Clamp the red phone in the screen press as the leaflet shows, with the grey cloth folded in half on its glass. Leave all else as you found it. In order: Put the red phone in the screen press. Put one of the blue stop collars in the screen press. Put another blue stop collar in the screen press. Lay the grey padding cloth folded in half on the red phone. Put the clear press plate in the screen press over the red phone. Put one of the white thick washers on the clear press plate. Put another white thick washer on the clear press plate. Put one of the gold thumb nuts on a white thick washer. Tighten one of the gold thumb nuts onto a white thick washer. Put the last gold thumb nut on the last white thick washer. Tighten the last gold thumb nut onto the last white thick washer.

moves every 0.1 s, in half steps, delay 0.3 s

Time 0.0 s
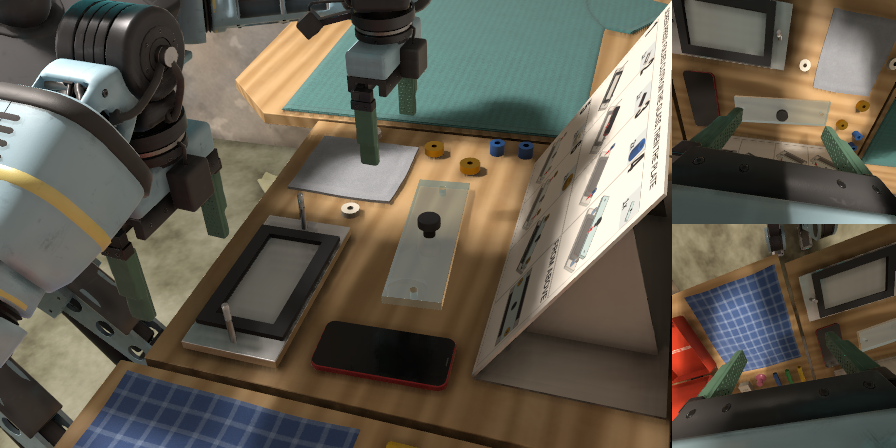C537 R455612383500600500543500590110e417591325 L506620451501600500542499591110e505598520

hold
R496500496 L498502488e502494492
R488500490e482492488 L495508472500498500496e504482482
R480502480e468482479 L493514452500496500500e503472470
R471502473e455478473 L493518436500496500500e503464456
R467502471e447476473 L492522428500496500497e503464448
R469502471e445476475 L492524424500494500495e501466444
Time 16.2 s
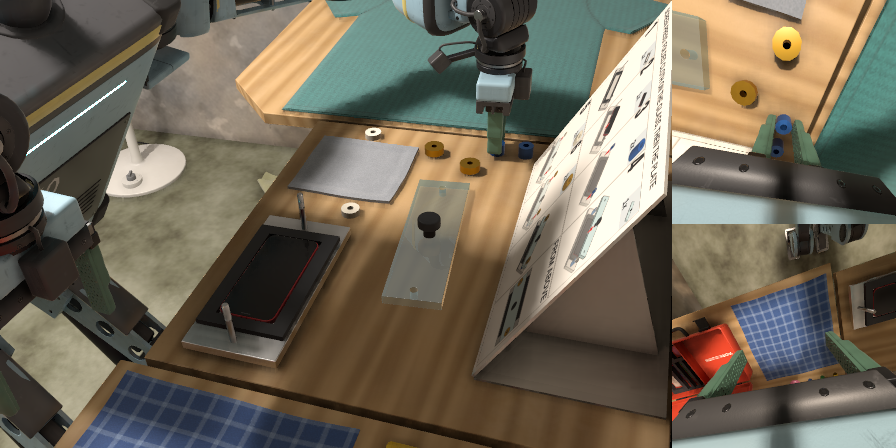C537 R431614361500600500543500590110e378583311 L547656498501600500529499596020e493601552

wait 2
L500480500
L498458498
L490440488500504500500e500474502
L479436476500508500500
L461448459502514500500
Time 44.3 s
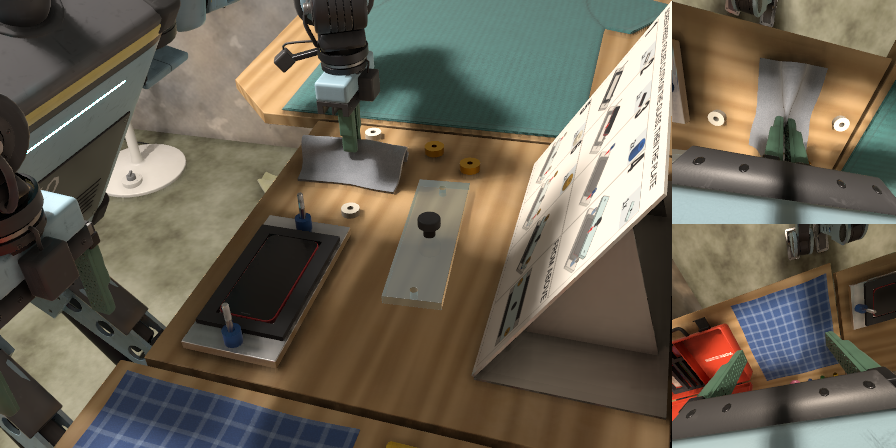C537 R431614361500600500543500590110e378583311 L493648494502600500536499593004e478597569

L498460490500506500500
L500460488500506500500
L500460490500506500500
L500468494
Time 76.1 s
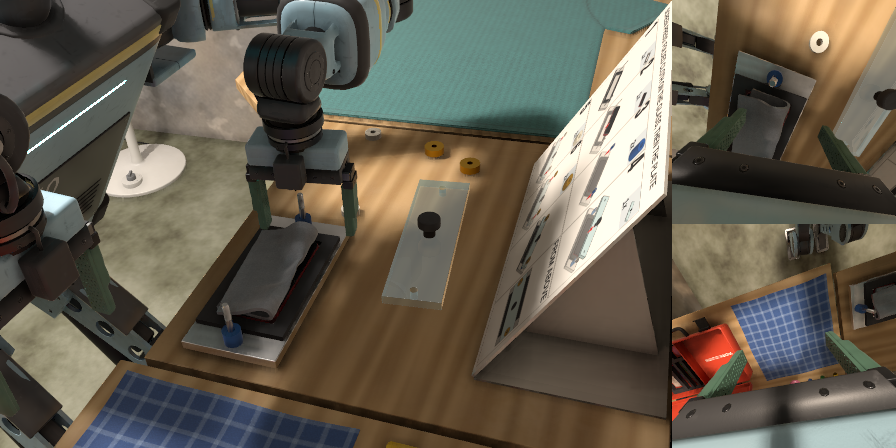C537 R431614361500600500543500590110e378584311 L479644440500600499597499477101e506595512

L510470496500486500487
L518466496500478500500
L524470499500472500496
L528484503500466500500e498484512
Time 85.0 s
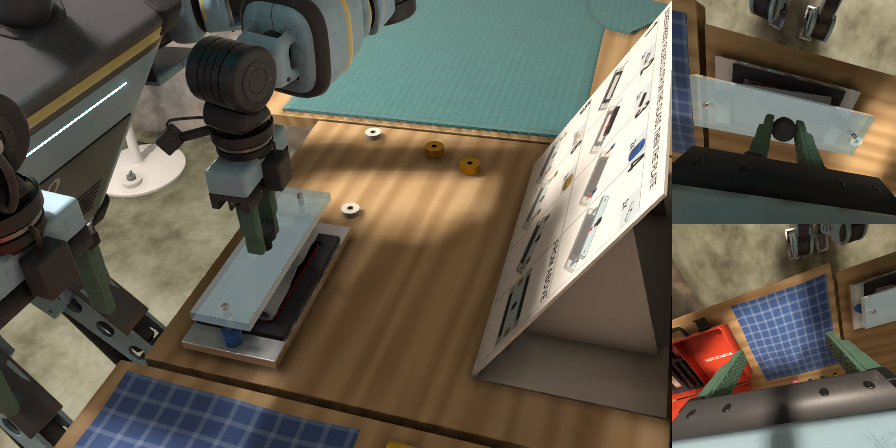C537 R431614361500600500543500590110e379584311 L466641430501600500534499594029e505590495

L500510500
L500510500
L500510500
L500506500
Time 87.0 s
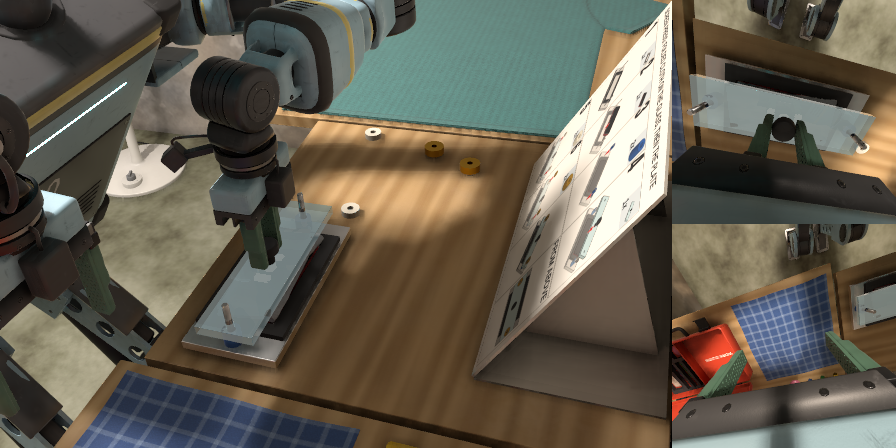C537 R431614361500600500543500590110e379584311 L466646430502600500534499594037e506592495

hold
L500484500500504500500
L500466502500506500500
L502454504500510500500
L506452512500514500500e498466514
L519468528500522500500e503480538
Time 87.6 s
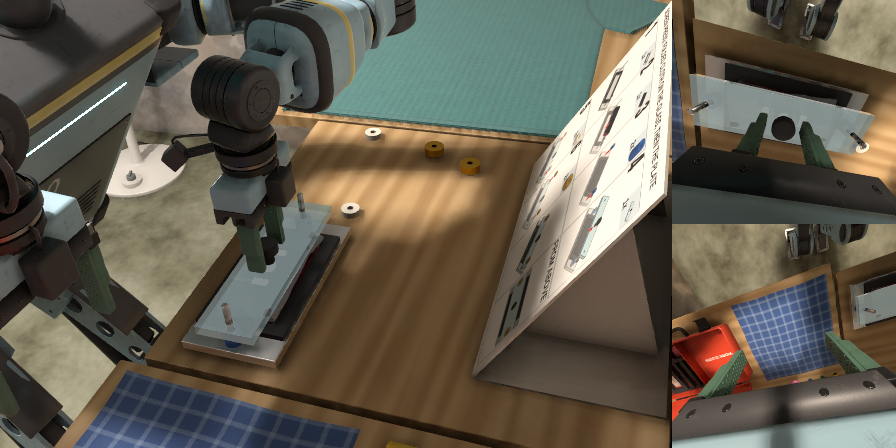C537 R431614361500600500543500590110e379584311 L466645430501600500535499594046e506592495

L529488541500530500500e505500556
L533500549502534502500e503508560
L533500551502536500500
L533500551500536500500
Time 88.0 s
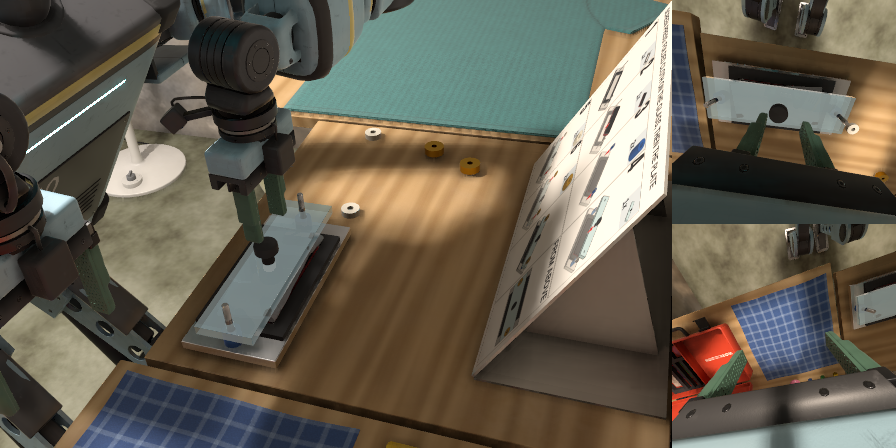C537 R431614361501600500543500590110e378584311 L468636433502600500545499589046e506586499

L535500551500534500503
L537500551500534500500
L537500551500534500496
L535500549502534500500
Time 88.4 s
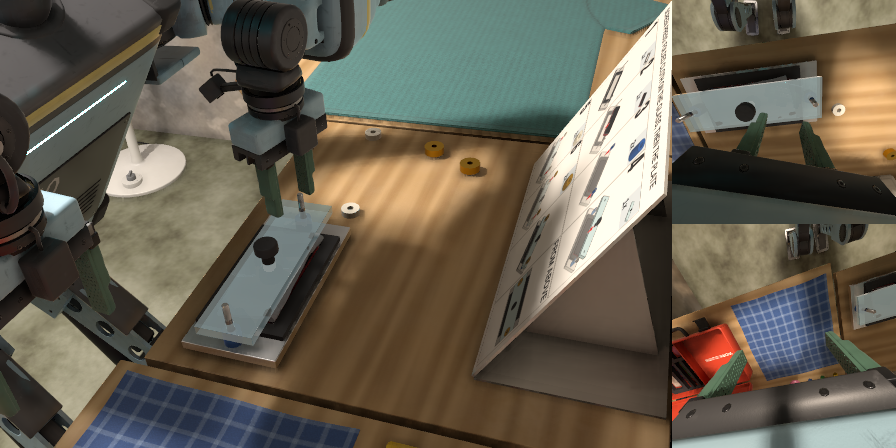C537 R431614361500600500543500590110e378584311 L476636444501600500567499574046e506588513

L535500549502534500500
L535502549500534500500
L535508547500534498500e479502558
L525530535500528498500
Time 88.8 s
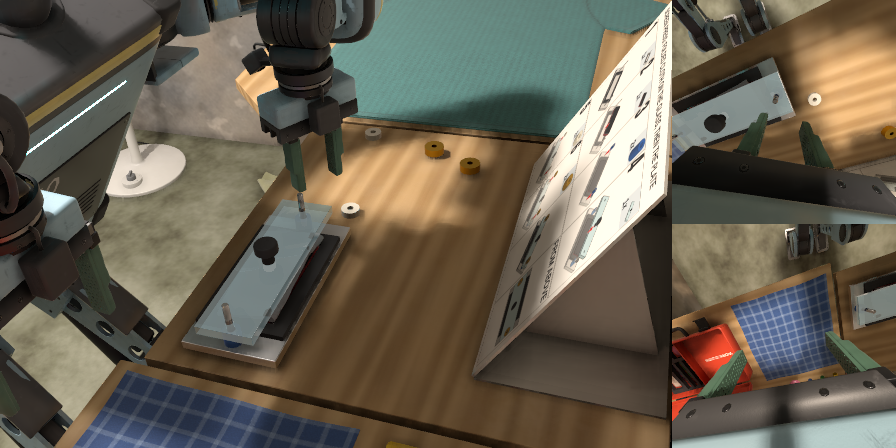C537 R431614361500600500543500590110e378584311 L485636456501600500585499552045e503591531

L514552522500522500500
L508566514502514500500
L504566508502508500500
L500554502
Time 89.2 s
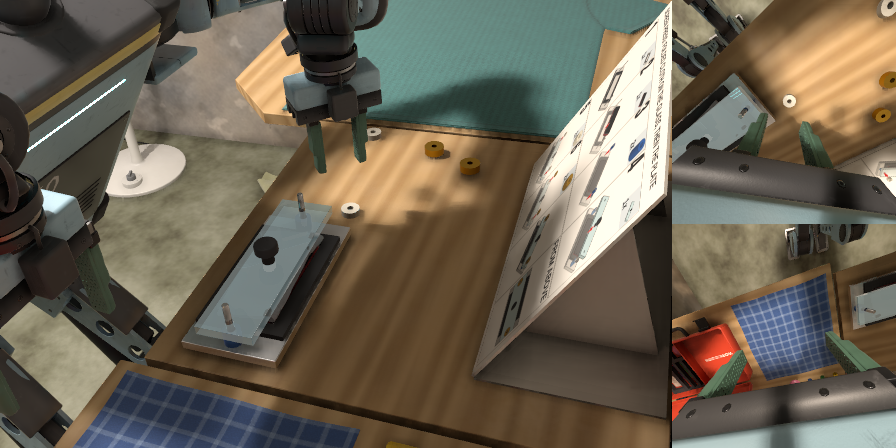C537 R431614362500600500543500590110e378583311 L491638464501600499594499533045e500592540

L500538500
L500520500
L500506500
hold
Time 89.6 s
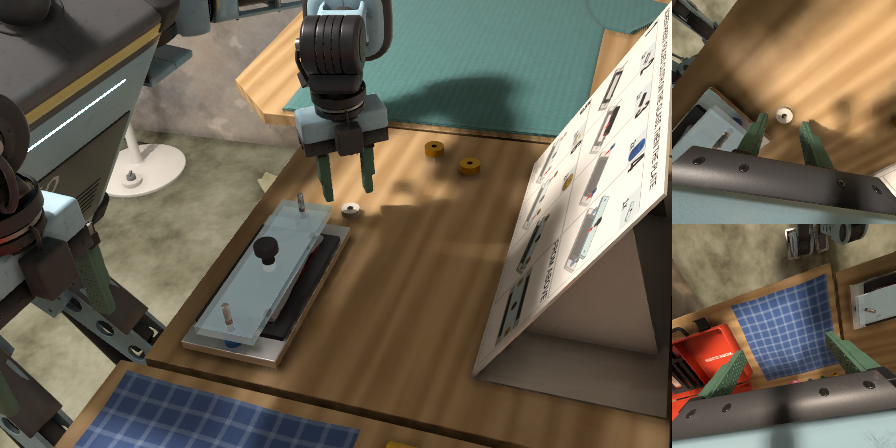C537 R431614361500600500543500590110e378583311 L492652466501600500597499526045e498599542

hold
L500504500
L500508500
L500514500
L500518500
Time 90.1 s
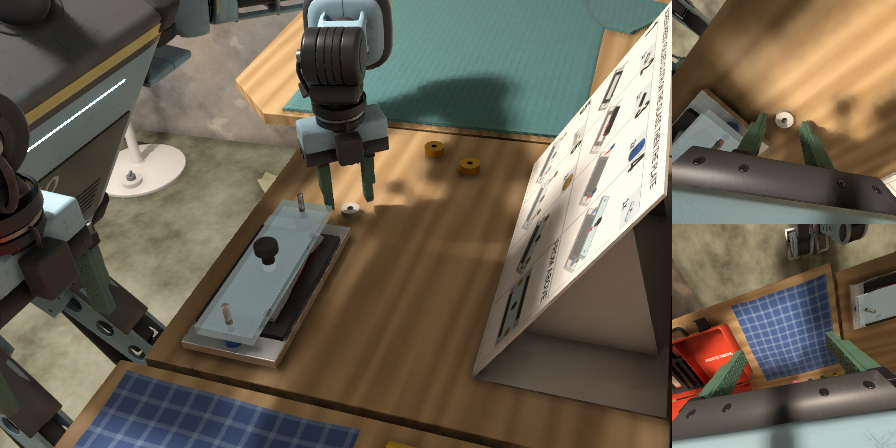C537 R431614361500600500543500590110e378583311 L492654466501600500596499526045e498600542

L500516500
L502510500
L500504502
L500502502
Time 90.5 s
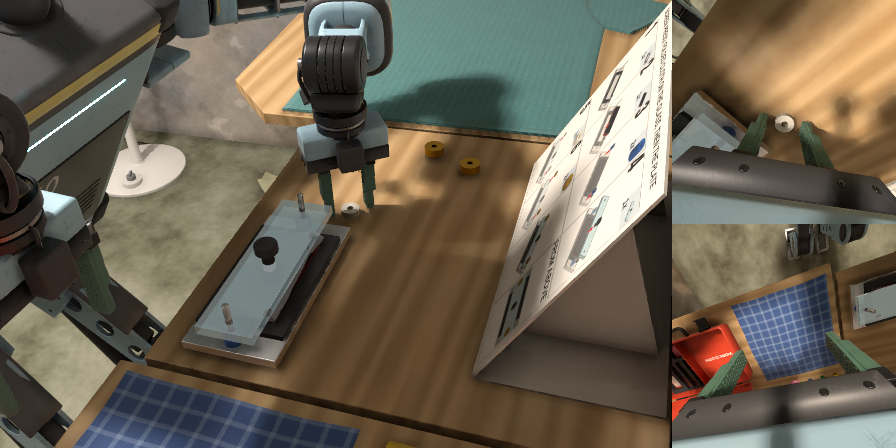C537 R431614361500600500543500590110e378583311 L492658466501600500596499526045e498602542

hold
hold
L500500500500500500495
hold
L500500500500500500495
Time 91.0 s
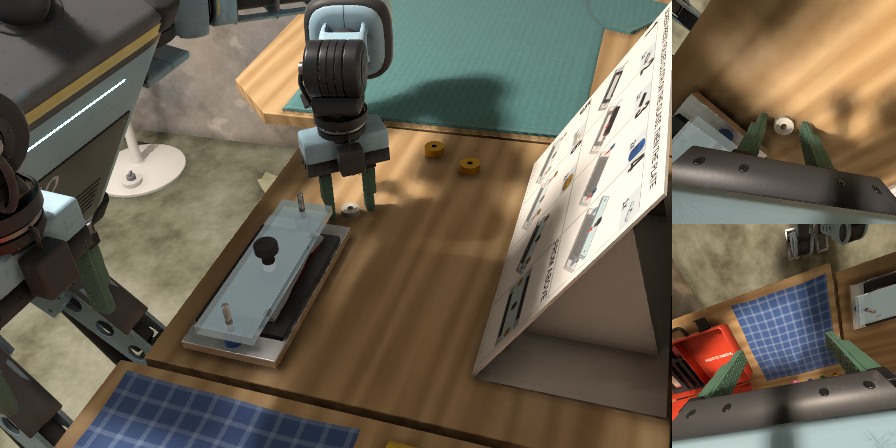C537 R431614361500600500543500590110e378583311 L492658466501600500596499526045e498603542

L500500500500500500495
L500500500500500500495
L500500500500500500495
L500500500500500500495
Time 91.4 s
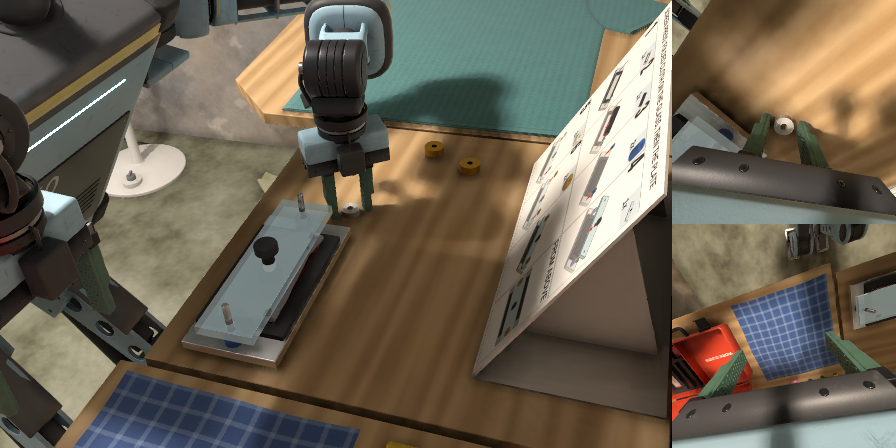C537 R431614361500600500543500590110e378583311 L492658466501600500596499526035e498603542

L500500500500500500495
L500500500500500500495
hold
hold
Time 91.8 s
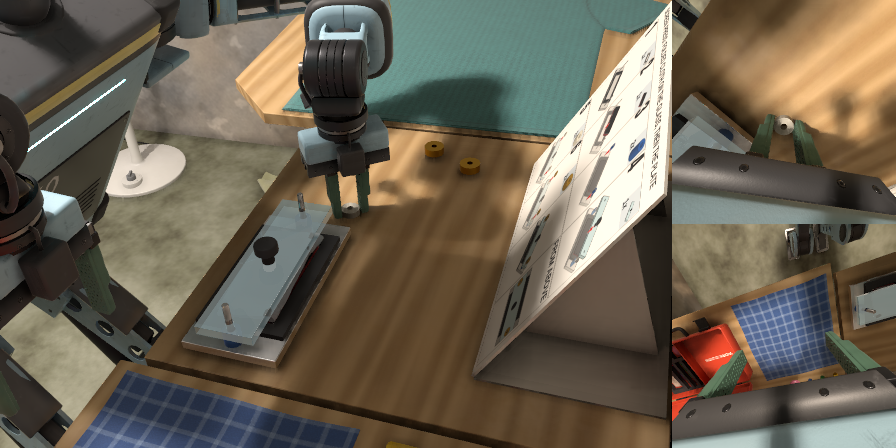C537 R431614361500600500543500590110e378583311 L492658466501600500596499526027e498603542

L500500500500500500495
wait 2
L500480500
L500460500
L502438498e504466502
L502426496e506460494
L496428482500502500500e512466480
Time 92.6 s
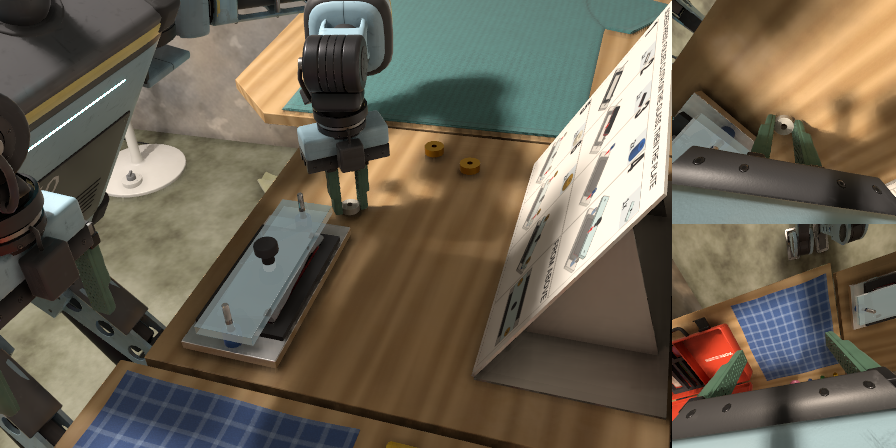C537 R431614361500600500543500590110e378583311 L492656466501600500596499526025e498602542

L489440466500504500500e517472460
L481454448500504500500e523478439
L473470437500506500500e524484427
L464484431500506500500e522488417
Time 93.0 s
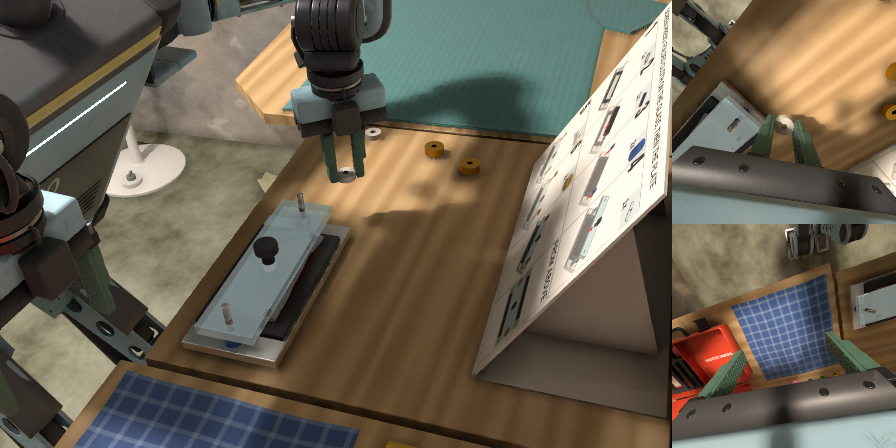C537 R431614361500600500543500590110e379584311 L491640463501600499597499525025e500593538

L460494429500506500500e518492414
L458500429500506500500e514494416
L456502427500506500500e508492410
L456500427498506500500
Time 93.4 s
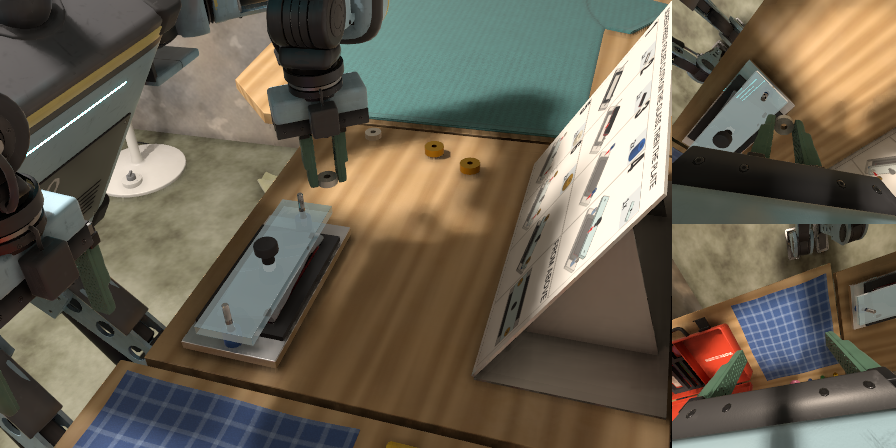C537 R431614361500600500543500590110e378584311 L484635448501600500598499521025e505590521

L456502425498508500500
L456504425500508502500
L456502427500506500500
L454502427498506500500
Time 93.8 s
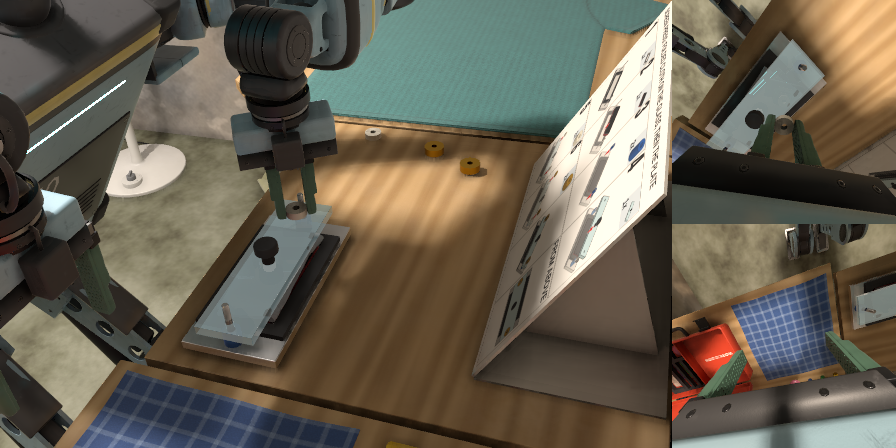C537 R431614361500600500543500590110e378584311 L476635434501600499599499517025e506589506

L454500427498506500500
L456504431500506500500
L459510435e472496429
L469516451498502500500
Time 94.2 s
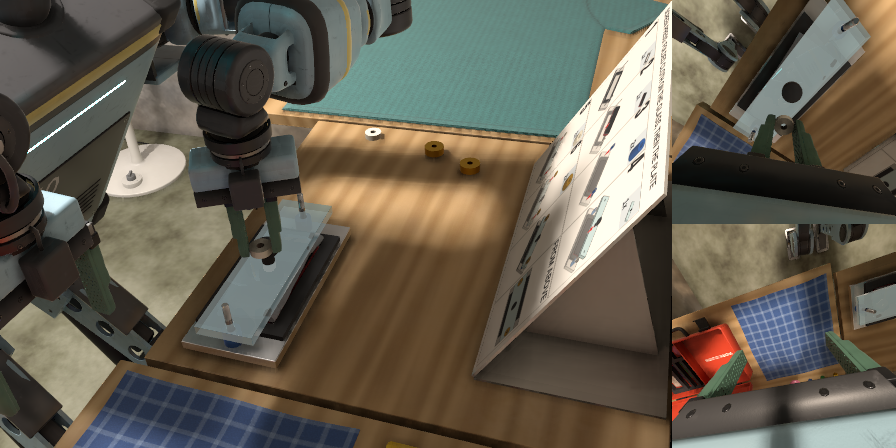C537 R431614361500600500543500590110e378584311 L466636418501600500599499512025e504589486

L479516468
L490512484
hold
hold
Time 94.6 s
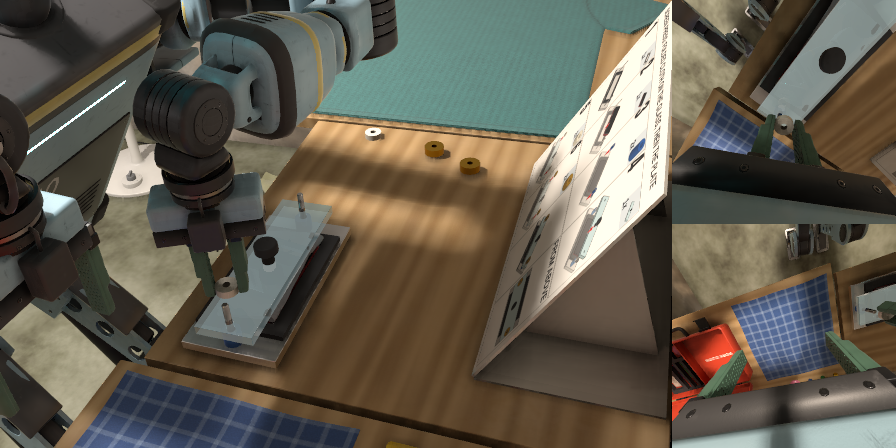C537 R431614361500600500543500590110e378584311 L458638405501600500600499509025e498589471

hold
L500500500
L500502498
L500506500
L500508502
L500508502
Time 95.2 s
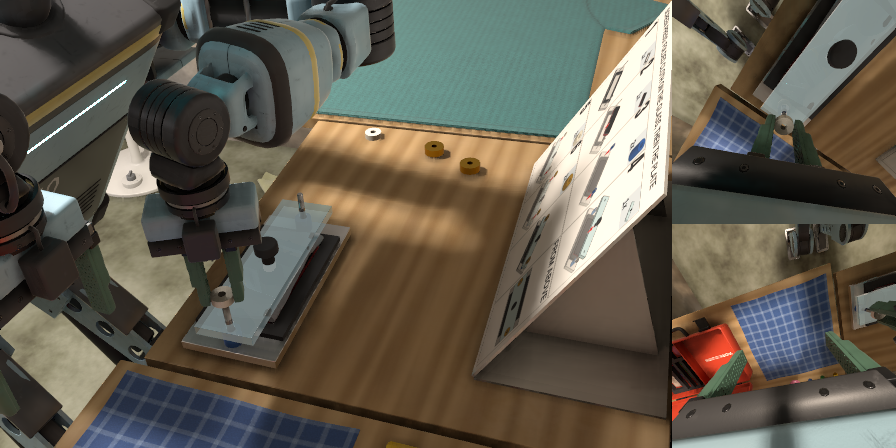C537 R431614361500600500543500590110e378584311 L457639404501600499600499509025e497590469

L500508500
L500508498
L500508498
hold
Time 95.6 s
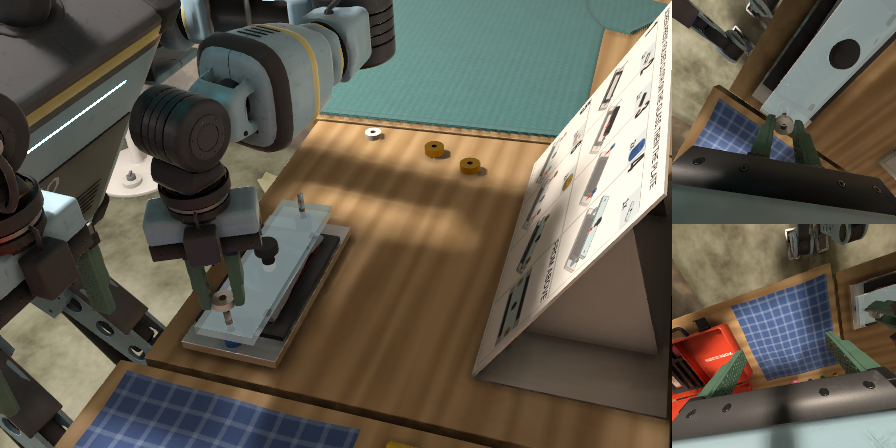C537 R431614361500600500543500590110e378584311 L457641404501600499600499509025e497591469

hold
hold
L500504500
L500508500
L500514500
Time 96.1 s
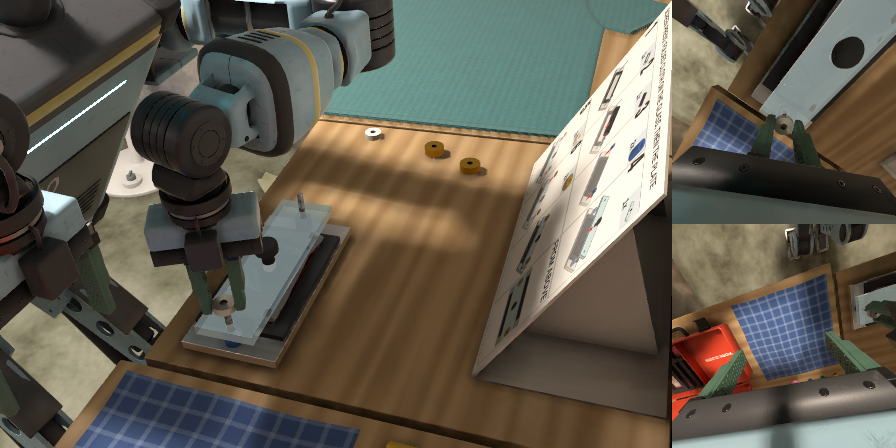C537 R431614361500600500543500590110e378584311 L457642404501600499600499509025e497592469

L502516500
L502516502
L502514502
L500512500
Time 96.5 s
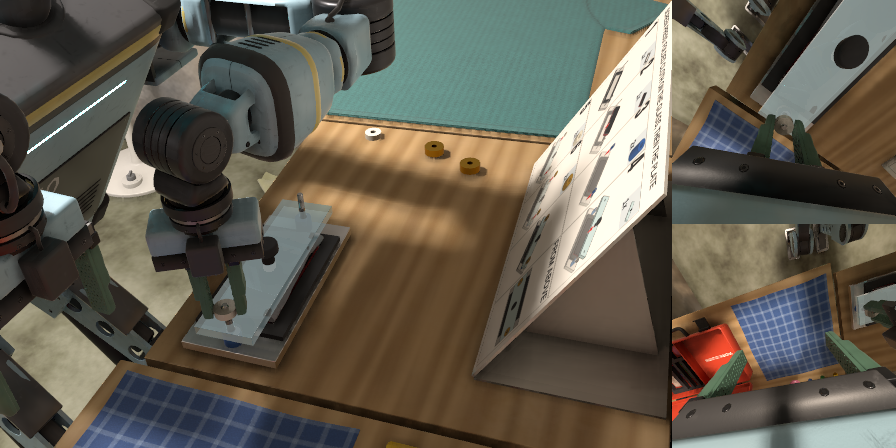C537 R431614361500600500543500590110e378584311 L457644404501600499600499509025e497593469

L500510500
hold
hold
L500510500502500500517
hold
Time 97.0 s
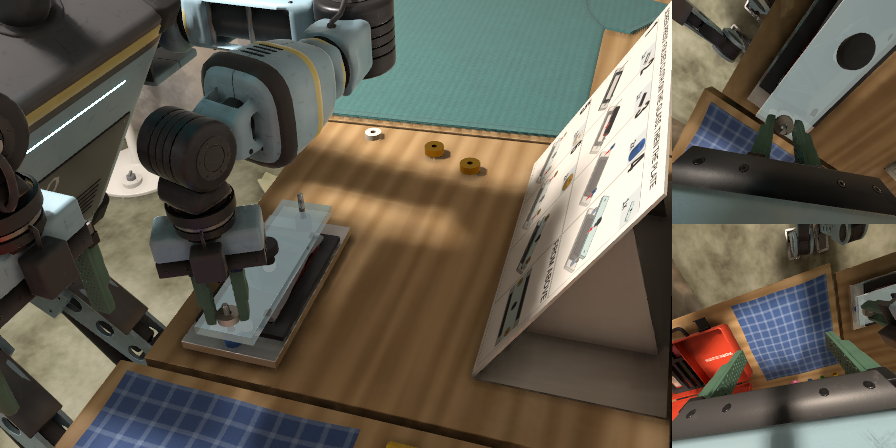C537 R431614362500600500543500590110e378584311 L458646404501600499600499509025e498594470

hold
hold
hold
hold
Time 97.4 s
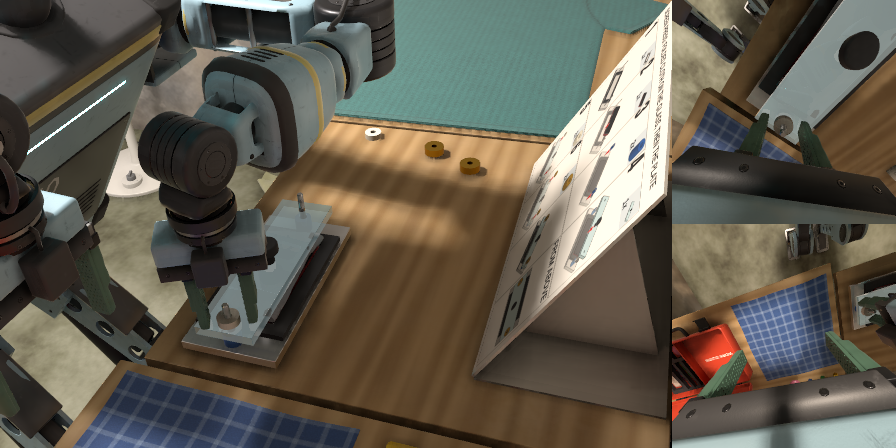C537 R431614361500600500543500590110e378584311 L458648404501600500600499509042e497595469

L500478500
L500456502
L504442510500498500500
L513440524500496500500
L523460551500490500500
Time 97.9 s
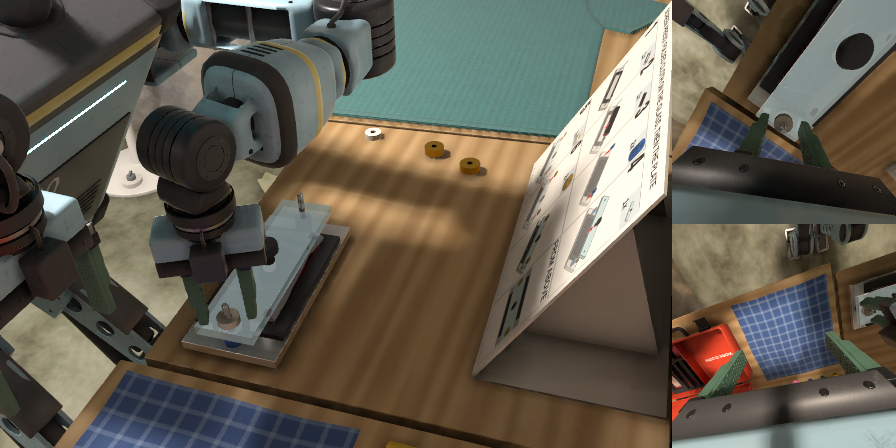C537 R431614361500600500543500590110e378584311 L458645404501600500600499509042e497594469

L532484575500482500500
L538494587500480500500e530496589
L540496589500480500500e524496593
L538498587500480500500e520498600
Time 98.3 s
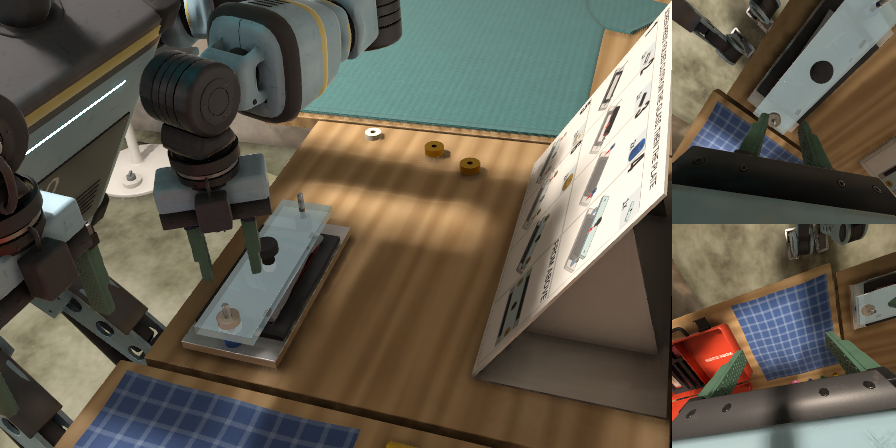C537 R431614361500600500543500590110e378584311 L462634415501600499599499517042e502588479

L538498585502480502504
L538498585502482502500
L538498587500482500500
L536498587500480500500
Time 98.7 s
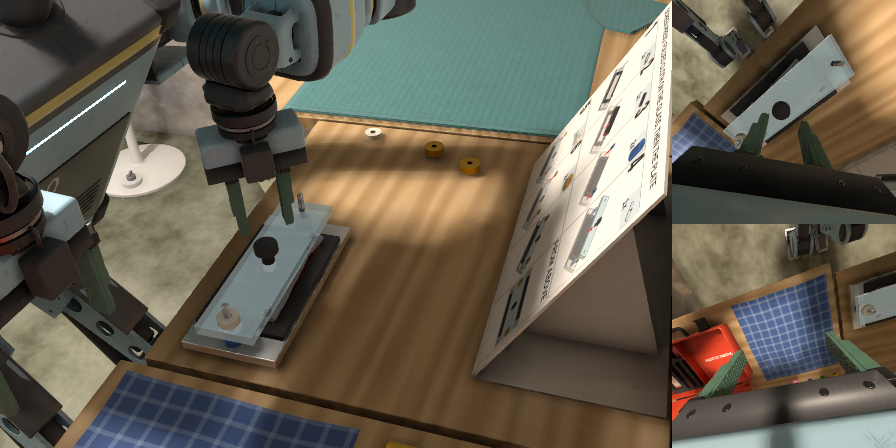C537 R431614361500600500543500590110e378584311 L470634434501600499595499531045e506588501

L536498587502480500500e484498602
L536500585502482500500
L536502585500482500503
L534508587500482500500
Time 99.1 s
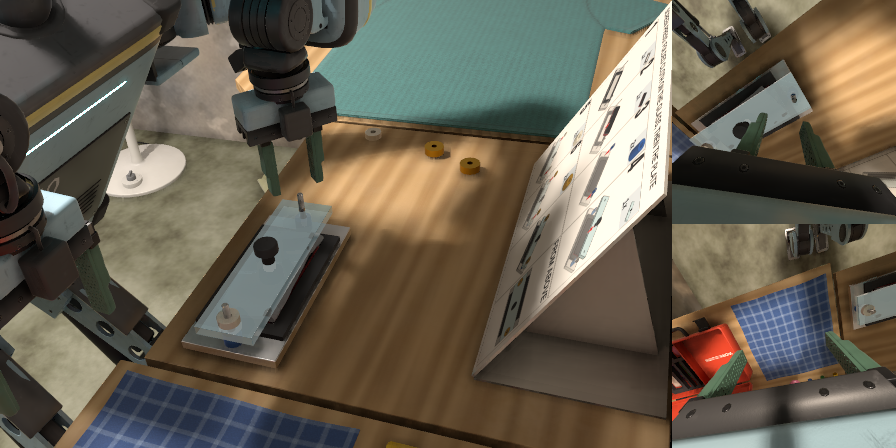C537 R431614361500600500543500590110e378584311 L477633451501600499590500543046e505589518

L532512587502482500500
L532512587502482500495
L532512587502484500500
L532514589500484500500
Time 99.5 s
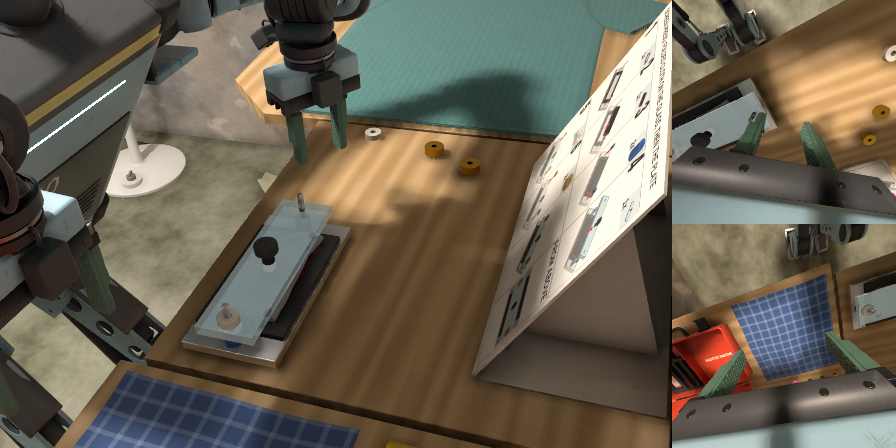C537 R431614361500600500543500590110e378584311 L485634469501600499584500555049e499591541

L532514589500482500500
L530514589502482500500
L530514587502484498500
L530514585500484498500
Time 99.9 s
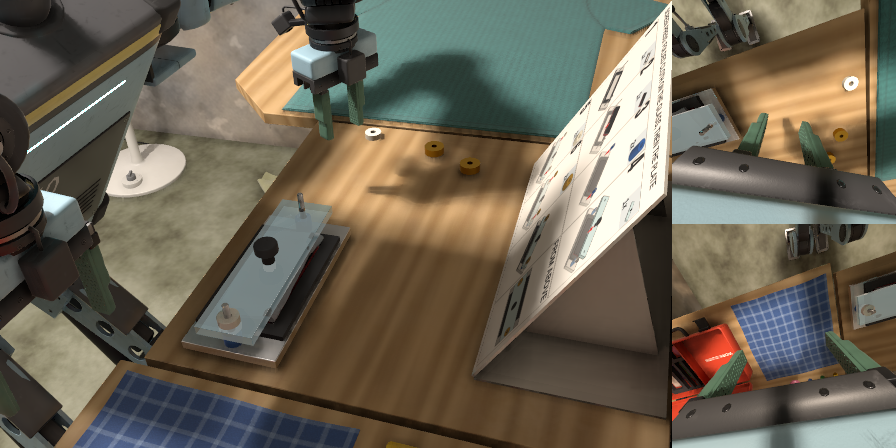C537 R431614361500600500543500590110e378584311 L492638491501600499575500567044e481594566

L530520579500484500500
L525542563500488500500
L517564546
L509562528
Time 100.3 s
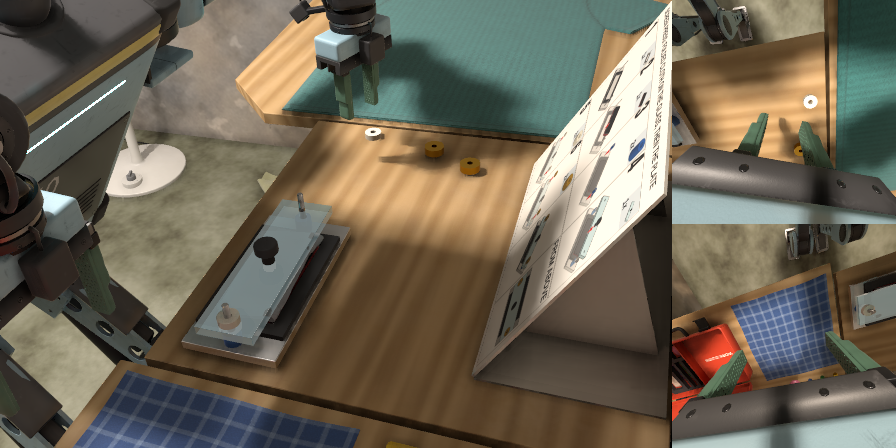C537 R431614361500600500543500590110e378584311 L498641510501600499566500575044e466593579

L506544516
L504522508
hold
hold
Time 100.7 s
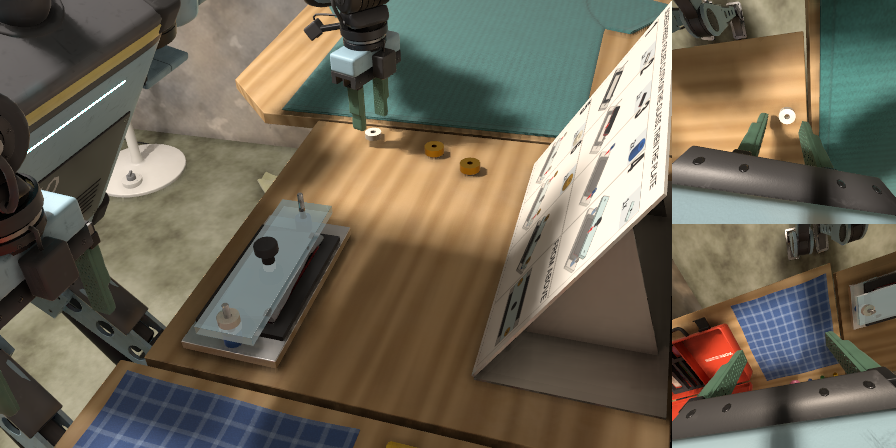C537 R431614361500600500543500590110e378584311 L501652517501600500564500577044e460593582

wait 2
L500504500
L500510500
L498516500
L498520500
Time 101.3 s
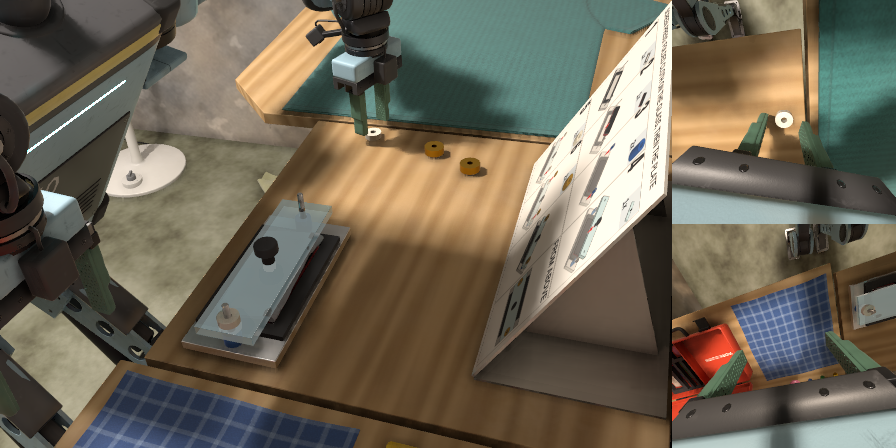C537 R431614361500600500543500590110e378584311 L501654517502600500564499577044e460593582

L500516500
L500510500
hold
hold
